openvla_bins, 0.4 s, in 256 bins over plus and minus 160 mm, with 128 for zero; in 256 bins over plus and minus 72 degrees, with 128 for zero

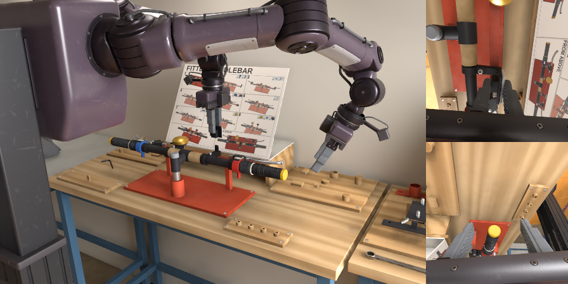R 266 49 1015, -43 79 44, -33 32 -89, 70. L 6 -43 1228, 4 95 32, 62 -28 74, 18. Base. Camera 545, -5 -95 -32

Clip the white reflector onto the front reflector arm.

128 128 128 128 128 128 163 132 141 132 128 129 128 0 128 128 128
